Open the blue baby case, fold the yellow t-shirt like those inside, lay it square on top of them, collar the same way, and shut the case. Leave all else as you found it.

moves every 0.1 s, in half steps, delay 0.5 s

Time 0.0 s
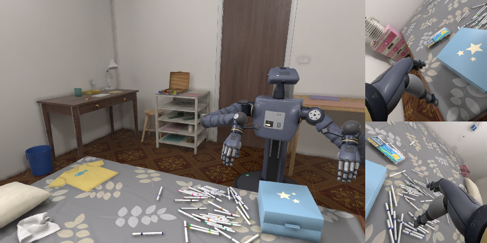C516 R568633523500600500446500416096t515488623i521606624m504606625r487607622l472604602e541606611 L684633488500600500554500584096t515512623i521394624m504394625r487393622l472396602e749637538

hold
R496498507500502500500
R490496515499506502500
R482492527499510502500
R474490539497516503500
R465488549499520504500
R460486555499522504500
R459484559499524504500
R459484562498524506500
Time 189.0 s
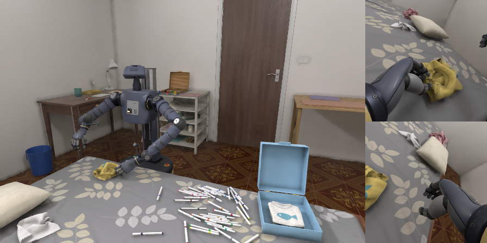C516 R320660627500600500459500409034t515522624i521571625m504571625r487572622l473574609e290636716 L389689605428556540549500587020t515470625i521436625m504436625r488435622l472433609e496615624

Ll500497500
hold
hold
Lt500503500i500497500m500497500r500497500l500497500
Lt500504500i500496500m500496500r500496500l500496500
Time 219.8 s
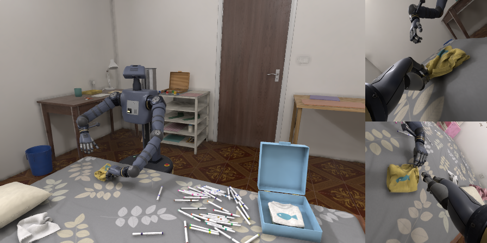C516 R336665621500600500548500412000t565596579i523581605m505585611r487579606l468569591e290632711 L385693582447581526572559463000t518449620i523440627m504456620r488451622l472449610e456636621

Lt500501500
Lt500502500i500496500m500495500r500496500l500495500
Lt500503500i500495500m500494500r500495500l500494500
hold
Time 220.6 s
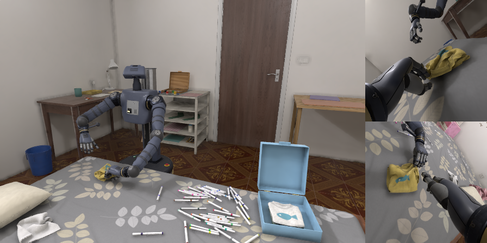C516 R336665621500600500548500412000t565596579i523581605m505585611r487579606l468569591e290632711 L385693582447581526572559463015t515469624i521438625m504439625r488438622l472436610e456636621

hold
Lt500503500i500497500m500497500r500498500l500498500
Lr500498500l500498500
hold
hold
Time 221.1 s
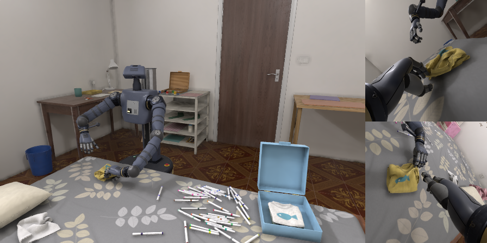C516 R336665621500600500548500412000t565596579i523581605m505585611r487579606l468569591e290632711 L385693582447581526572559463025t515473624i521433625m504433625r488433622l472430610e456636621

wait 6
L504496498
L508492497
L512484492
L515480492
L512476495
L511476499500502497500l500499500
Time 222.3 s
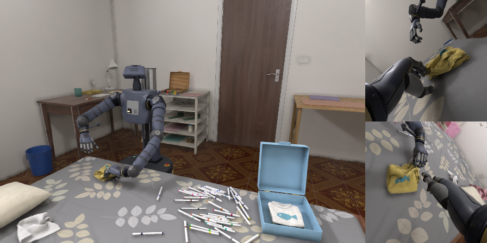C516 R336665621500600500548500412000t565596579i523581605m505585611r487579606l468569591e290632711 L385693582447581526572559463034t514478624i521428625m504428625r488428622l472426610e456636621

L509474505498502493500
L507472514495500490500t501501500i500499500m500499500r500499500
L507472522494500489500
L509472526495500488500l501499500
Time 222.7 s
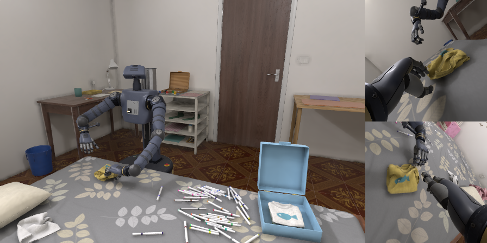C516 R336665621500600500548500412000t565596579i523581605m505585611r487579606l468569591e290632711 L388689581447581526572559463034t514478624i521428625m504428625r488428622l472426610e460634620

L509476529496500489500t500501500
L510480530495500490500m500499500
L509488529495502490500
L506494529495502490500
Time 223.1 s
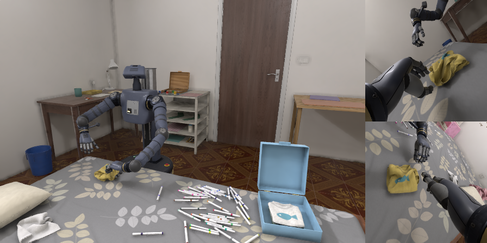C516 R336665621500600500548500412000t565596579i523581605m505585611r487579606l468569591e290632711 L389684582451584525574555461035t515478624i521428625m504428625r488428622l472426610e467632620

L505498531497500492500
L505498531497500492500t500501500i500499500r500499500l500499500
L503500530497500492500
L502500531495500493500
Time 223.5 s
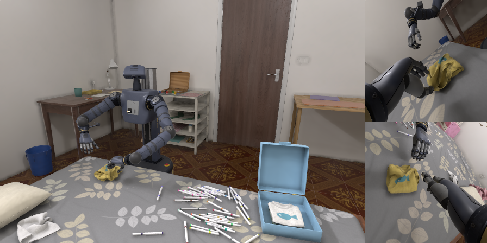C516 R336665621500600500548500412000t565596579i523581605m505585611r487579606l468569591e290632711 L392679588460589521579545459037t515479624i521427625m504427625r487427622l473425610e480628621

L502500534495500493500
L501500535497500492500
L498502536497500492500
L497502534497500492500
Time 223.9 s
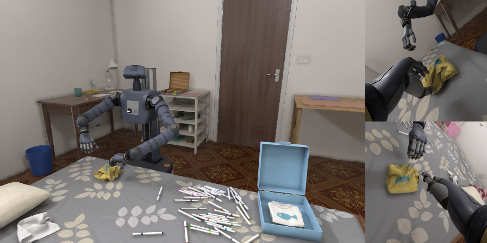C516 R336665621500600500548500412000t565596579i523581605m505585611r487579606l468569591e290632711 L393679595466592518582538457038t515479624i521427625m504427625r487426622l473424610e485626623

L498502533497500495500
L498500530497500495500
L499502523
L497502516500500497500
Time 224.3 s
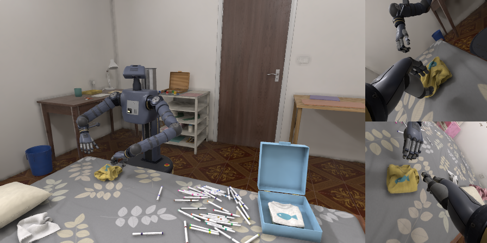C516 R336665621500600500548500412000t565596579i523581605m505585611r487579606l468569591e290632711 L393679602472595515584532456038t515480624i521426625m504427625r487426622l473424610e490624624

L499502510498500499500
hold
hold
hold
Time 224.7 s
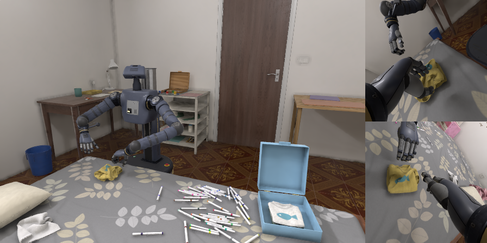C516 R336665621500600500548500412000t565596579i523581605m505585611r487579606l468569591e290632711 L393680608476596513585527456038t515480624i521426625m504427625r487426622l473424610e491623625

L500502500
L497506503497502500500
L495508506493502502500
L493512508489502504500i500501500l500501500
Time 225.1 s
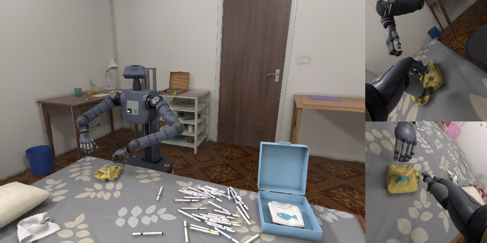C516 R336665621500600500548500412000t565596579i523581605m505585611r487579606l468569591e290632711 L393680610477597512586526455038t515480624i521426625m504427625r487426622l473424610e492623625

L495514509488502505500
L495518509486502504500t500499500i500499500r500501500
L495518509486502504500i500501500m500501500
L496516507488502505500
L499518504492502503500i500501500e502500501
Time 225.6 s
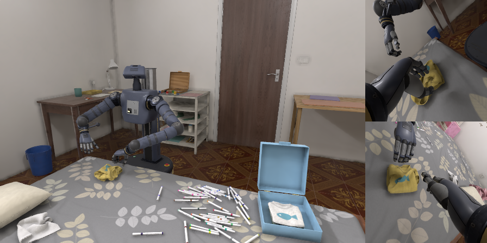C516 R336665621500600500548500412000t565596579i523581605m505585611r487579606l468569591e290632711 L392681611476597509585525454038t515480624i521426625m504427625r487426622l473424610e492623625

L500520503
L500520500497500500500
L500520500
L500516500
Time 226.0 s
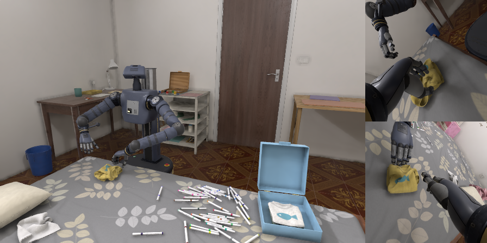C516 R336665621500600500548500412000t565596579i523581605m505585611r487579606l468569591e290632711 L391685612473596499583523450037t515479624i521427625m504427625r487427622l473425610e493625626

L500514500
L500512500
L500508500
L500504500
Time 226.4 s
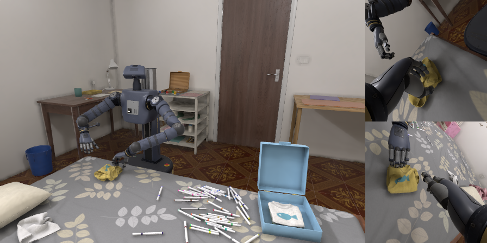C516 R336665621500600500548500412000t565596579i523581605m505585611r487579606l468569591e290632711 L391689613472596496583522449036t515479624i521428625m504427625r487427622l473425610e493625627

hold
Lr500503500l500502500
Lt500492499i500503500m500502500r500506500l500506500
L499500502t500498500i500502500r500501500l500502500
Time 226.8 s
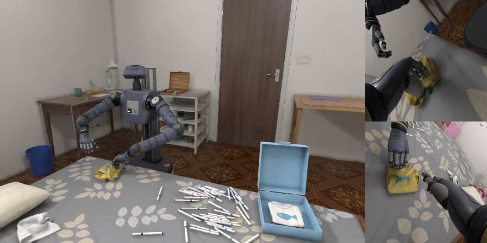C516 R336665621500600500548500412000t565596579i523581605m505585611r487579606l468569591e290632711 L391692612472596496583522449036t515479624i521428625m504427625r487427622l473425610e492627627

Lt501489498i500505499m500503499r500503500l500504500
Lt500502500i500500501m500501500r500498500l500498500
Lt500501500i500501500m500502500r500501500l500501500
Lt500498500i500501500m500501500r500504500l500504500
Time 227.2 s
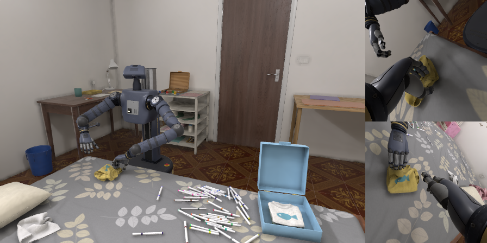C516 R336665621500600500548500412000t565596579i523581605m505585611r487579606l468569591e290632711 L391693612472596496583522449036t515479624i521428625m504428625r487429622l473426610e492627627

Lt500499501i500503500m500502501r500503500l500503500
L499500502t500494499i500504499m500501500r500504500l500504500
Lt501480494i499512497m500506498r500504500l500504500
Lt500495499i500503499m500502499
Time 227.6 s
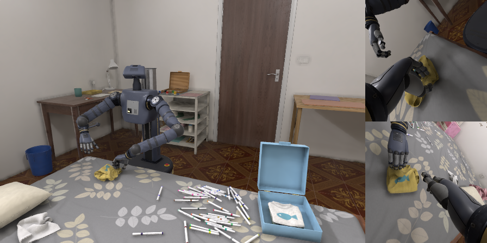C516 R336665621500600500548500412000t565596579i523581605m505585611r487579606l468569591e290632711 L391693613472596496583522449029t515474624i521430626m504430625r487430622l473428610e492627627

Lt501491497i500504499m500503499
Lt499508503i500495502m500498501
L499502502t500497499i500501500m500501500r500501500l500501500
Lt499508503i500498501m500501501r500500499l500500499
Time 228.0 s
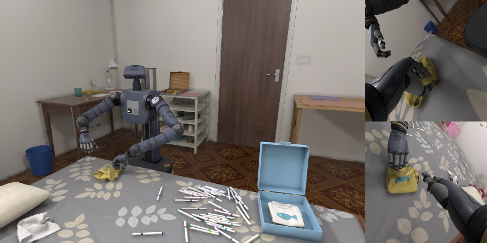C516 R336665621500600500548500412000t565596579i523581605m505585611r487579606l468569591e290632711 L390693613472596496583522449016t516466623i521437624m504433625r487435622l472434610e492627627

Li500500501m500503501
L497500500t500496499i500502500m500501500r500501500l500501500
Lt502479493i500510497m500504498r500503501l500502500
Lt500499500i500501500m500501500r500504500l500504500
